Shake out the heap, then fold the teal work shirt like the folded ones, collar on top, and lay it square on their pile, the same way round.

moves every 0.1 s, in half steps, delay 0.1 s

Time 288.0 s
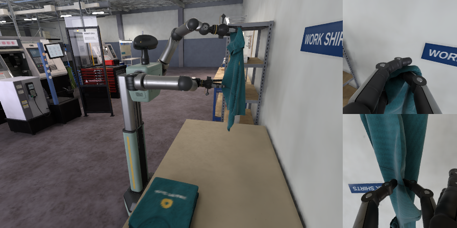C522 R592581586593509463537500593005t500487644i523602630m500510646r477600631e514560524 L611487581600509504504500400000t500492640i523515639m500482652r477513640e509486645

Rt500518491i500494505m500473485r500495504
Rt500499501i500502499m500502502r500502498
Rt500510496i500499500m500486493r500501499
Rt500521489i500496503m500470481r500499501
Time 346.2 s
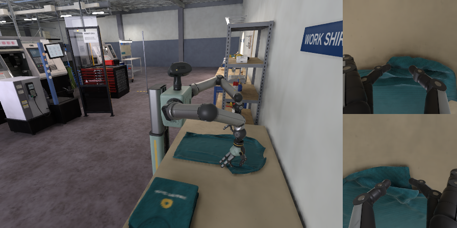C522 R596695497499600500400499493040t500470644i523603629m500528646r477601631e540587465 L638695619500600500590500457039t500529644i523400631m500472646r477397629e608589677

R497534501e508532496 L499534497
R497528501 L497526497
R499520502 L498520499
R499510502 L497510501
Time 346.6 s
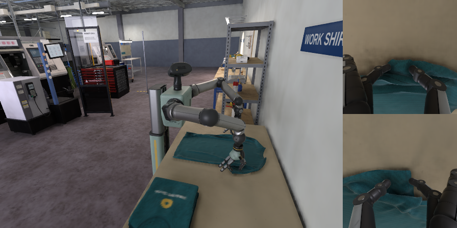C522 R596701498499600500400499493040t500470644i523603629m500528646r477601631e541592464 L638701619500600500590500457039t500529644i523400631m500472646r477397629e609592676

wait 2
Lt500501501
hold
R498500499 L500500500
R498502499 L500502500
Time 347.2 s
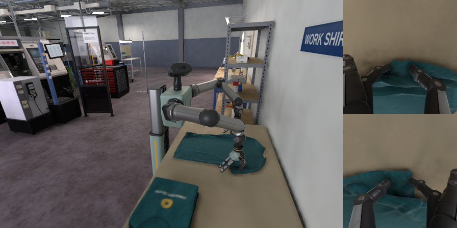C522 R596702498500600500400500493040t500470644i523603629m500528646r477601631e541593464 L638702619500600500590500457040t500530645i523400631m500472646r477397629e609593676

R497504501 L497504501
R497504501 L497504501
R497504501 L497504501
R498504499
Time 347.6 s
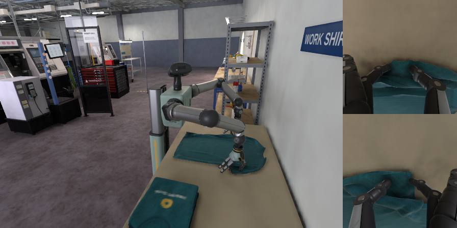C522 R596703498500600500400500493040t500470644i523603629m500528646r477601631e541593464 L638703619500600500590500457040t500530645i523400631m500472646r477397629e609594676

R500504500
hold
R499504502
Rt500501501m500499501r500502498 Lt500498500i500498498m500501500
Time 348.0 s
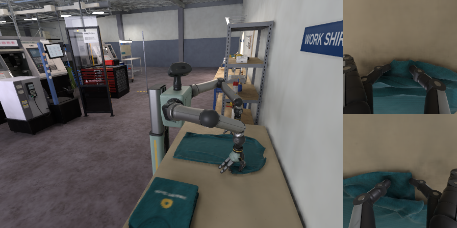C522 R596704498500600500400500493040t500470644i523603629m500528646r477601631e542594465 L638703619501600500590499457040t500530645i523400631m500472646r477397629e609594676

Rt500500501m500499500 Lt500496499m500505499
R498502499t500509498i500497503m500486496r500500499 Lt500489497i500501500m500515496r500505504
Rt500518494i500494505m500472490r500497502 L497504501t500483495i500503502m500524492r500506505
Rt500527490i500494505m500462483r500495504 Lt500480493i500505504m500527489r500506505
R497502501t500525490i500494505m500469485r500494504 Lt500482494i500505503m500522491r500506505
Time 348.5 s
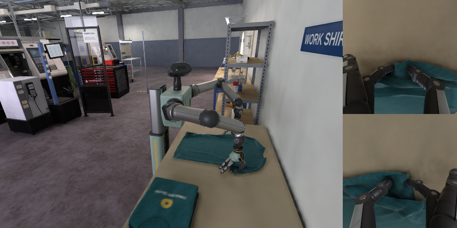C522 R596704497500600500400500493012t500480642i523599632m500510641r477596635e542594464 L639703619500600500590500457012t500519642i523405636m500489642r477402632e609594676

Rt500515495i500494505m500486495r500496503 Lt500490498i500503502m500508498r500506505
R497500501t500509499i500494505m500494500r500497502 L497500501t500495501i500502501m500501502r500507505
R497502501t500505500i500493505m500499502 L498502499t500498501m500499503r500507504
R497504501t500503501m500501503 Lt500499501i500499499m500497503r500507504
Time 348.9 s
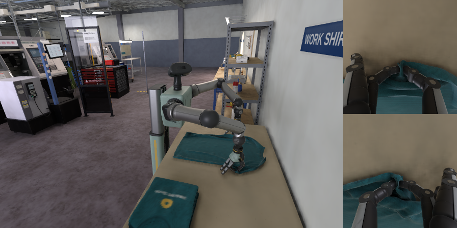C522 R596704497500600500400500493001t500486642i523594637m500504640r477589640e542594464 L638703619500600500590500457002t500514642i523413641m500494641r477407637e609594676

Rt500502501m500502503r500501499 L497504501t500500501i500496497m500497502r500506504
Rt500500501m500503502r500503498 Li500493496m500497502r500505503
Rr500504497 Lt500501501i500495497r500502501
Rt500498501i500503498m500504501r500507495 Lt500503502i500488492m500496502r500496497
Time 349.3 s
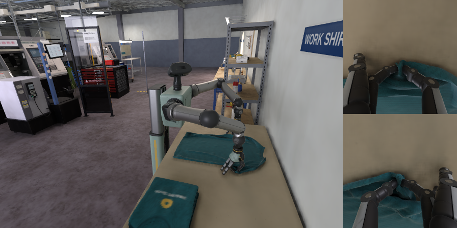C522 R596704498500600500400500493003t500487643i523589640m500508644r477585642e542594464 L639703619500600500590500457005t500513643i523415642m500490644r477415642e609594676

R496504501t500494502i500508494m500508502r500513490 Lt500506502i500492494m500494501r500488492
Rt500492502i500509494m500510502r500512491 Lt500508502i500488491m500492501r500485490
Rt500492502i500508494m500508502 L497504501t500508502i500491492m500493501r500486489
Rt500491502i500507494 Lt500509503i500491493r500491493
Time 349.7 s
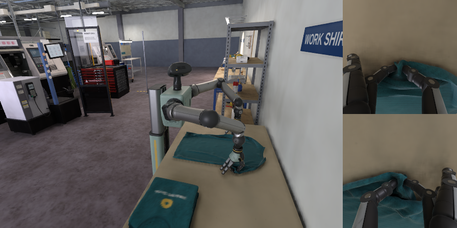C522 R596704498500600500400500493013t500485643i523596635m500516646r477593637e542594464 L638703619500600500590500457014t500515643i523405636m500484646r477404635e609594676

R500504500t500496502i500505495m500500501r500509492 Lt500504502i500494494m500501500
Rt500501501i500504497m500495499r500508493 L500502500t500499500i500495496m500506498r500499499
Rt500507498i500500499m500486495r500505496 Lt500493498i500499499m500515495r500504503
R498504499t500513496i500497502m500479491r500499500 Lt500488496i500503502m500521491r500506505
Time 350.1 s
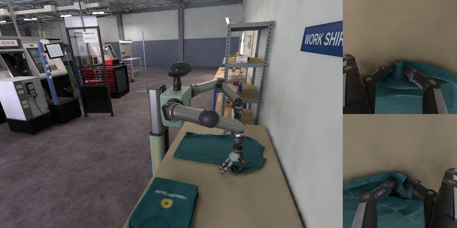C522 R596704498500600500400500493016t500483643i523599632m500517646r477596635e542594464 L638703619500600500590500457016t500516643i523401633m500483646r477398629e609594676

Rt500514495i500494505m500479490r500496503 L497504501t500487495i500506504m500521490r500506505
Rt500515494i500494505m500481490r500495504 Lt500483493i500506504m500523488r500506505
Rt500517492i500494505m500477487r500497502 Lt500481491i500503502m500526485r500506505
Rt500522488i500493505m500469480 Lt500476487m500533478r500507505
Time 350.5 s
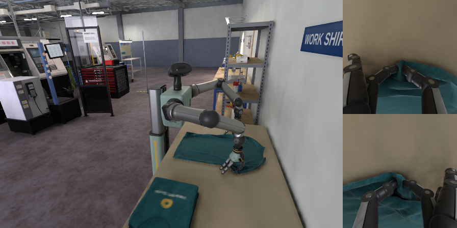C522 R596704498500600500400500493001t500489642i523595636m500507643r477591639e542594464 L639703619500600500590500457002t500512642i523411640m500492643r477405635e609594676

Ri500494504r500499501 Li500499499r500507504
R497504501i500497502r500497502 Lr500504503
Rt500521489i500497502m500470481r500496502 Lt500477488m500532479r500505503
Ri500497502r500498501 Lt500478488m500531480r500506503
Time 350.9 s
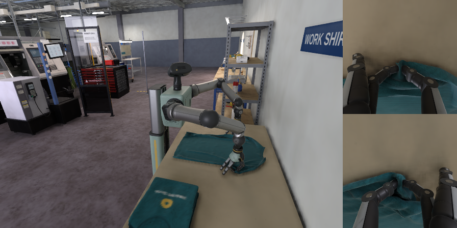C522 R596704498500600500400500493000t500489642i523589640m500507643r477590639e542594464 L639703619500600500590500457001t500511642i523415642m500492643r477412640e609594676

Rt500523488m500468479r500498501 L497504501t500477487i500496497m500533478r500502501
Rt500524487i500499500m500466477r500496502 Lt500476486m500535476r500502501
Rt500524486m500466476 Lt500475486r500503502
Rt500525486i500499500r500496502 Lr500503502
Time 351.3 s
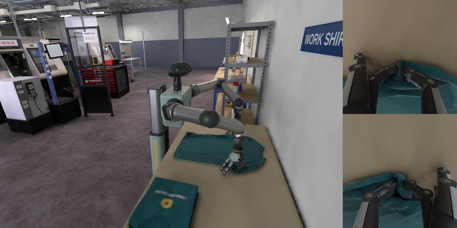C522 R596704498500600500400500493000t500489642i523586642m500507643r477584642e542594464 L639703619500600500590500457001t500511642i523416643m500492643r477416643e609594676

Ri500496502r500496502 Lr500502501
Ri500495503m500465476
Ri500495502r500497501 Lr500499499
Lr500501500
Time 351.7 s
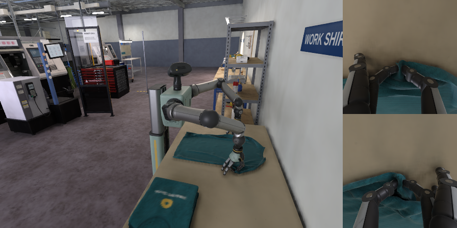C522 R596704498500600500400500493000t500490642i523582643m500507643r477581644e542594464 L639703619500600500590500457001t500511642i523416643m500492643r477418644e609594676

Rr500498501
R496502499i500498501r500498501 Lr500502501
R497496497500496500500i500498501 L501498504499504502500r500503501
R500490494500494500500 L503492509499510502500
R502478488499490502500 L507482513500514500500
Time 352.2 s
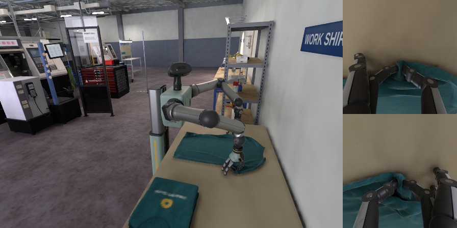C522 R596704497500600500400500491000t500489642i523578645m500507643r477578645e541594464 L639703620500600500588500453001t500511642i523416643m500492643r477422645e609594677

R503470484499486502500 L510474514500518500500
R504470482500486500500 L514472515500522500500
R506472481500486500500 L518474516500522500500
R507478479500484500500 L519480514500522500500e499498502
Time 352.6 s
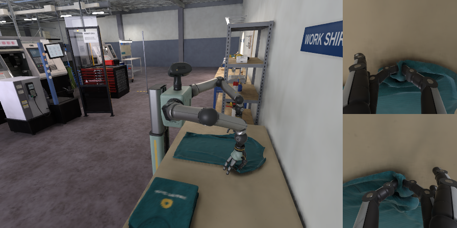C522 R598698493499600500402499481000t500490642i523578645m500507643r477578645e540591464 L642698622500600500581500442001t500511642i523416643m500492643r477422645e608591678

R508482482500484500500 L519484514500522500500e501510503
R510488482500484500500 L519490514500522500500
R510494482500484500500 L519494514500524500500
R510496480500484500500 L521496513500524500500
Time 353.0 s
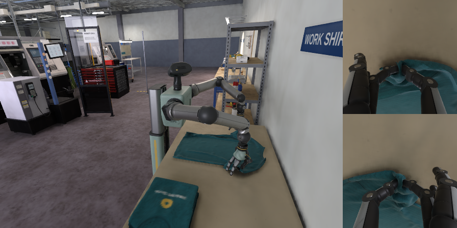C522 R600695489499600500405499468000t500490642i523578645m500507643r477578645e539589464 L647695626499600500568501427001t500511642i523416643m500492643r477422645e607591679

R510498480500484500500e506508502 L524498512501522498500
R512500481500486500500e510514503 L524502512501522498500
R514502481500486500500e510514503 L524502512500522500500e506508489
R514504481500484500500 L525502512500522500500e507518492
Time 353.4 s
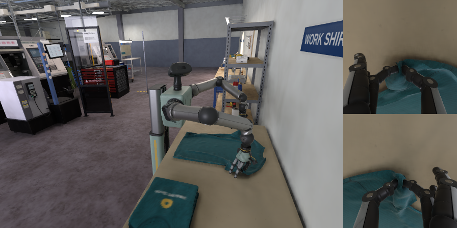C522 R604695484499600500410499457000t500489643i523578645m500507643r477578645e540590464 L653695628499600500555500416001t500511642i523416643m500492643r477422645e608591678

R516506482498484499500 L528506511500524500500
R519508481499486497500 L528510511500524500500
R517510480501486498500e517516507 L527510508501522498500
R511510485500488500500t500525485e513522504 L521510507501516498500
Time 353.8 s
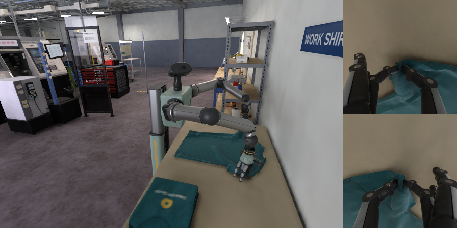C522 R607697480500600500414500448000t500489643i523578645m500507643r477578645e542591465 L658697630499600500541501409001t500511642i523416643m500492643r477422645e609593676

R507508490500492500500e513520504 L515508505498510499500e506516489
R504504495 L507504504498506499500e504514495
Le502504494
hold
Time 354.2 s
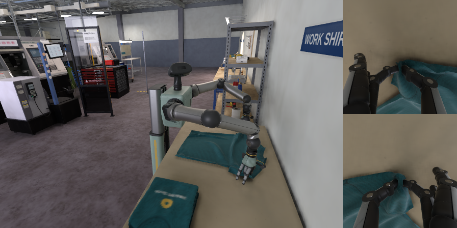C522 R609699478499600500417500444000t500489643i523578645m500507643r477578645e543594466 L661699631499600500534500406001t500511642i523416643m500492643r477422645e610595675

R497498501
hold
L498498499
L498498499
L499498497
hold
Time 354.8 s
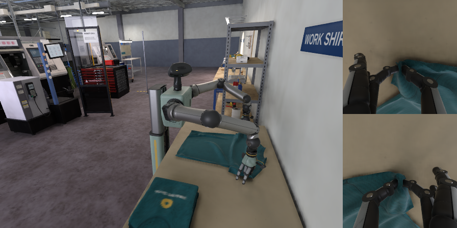C522 R609699479499600500417500444000t500489643i523578645m500507643r477578645e543595466 L661699631499600500535500406001t500511642i523416643m500492643r477422645e610595675

hold
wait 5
R498504499
R498510499t500525486
R497508501t500516491i500506497m500476485r500506497
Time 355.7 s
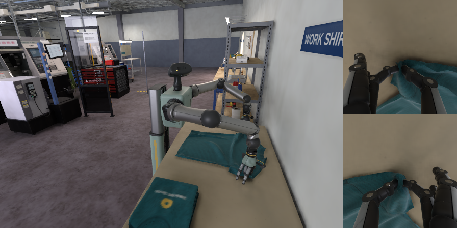C522 R609700478499600500417500444000t500489643i523578645m500507643r477578645e543595466 L661699631499600500535500406001t500511642i523416643m500492643r477422645e610595675

R497504501t500498499i500514492m500499498r500514492
Rt500485502i500519489m500516503r500523485 L497498501
Rt500483502i500517489m500520503r500519487
Rt500483503i500512491m500520504r500513490
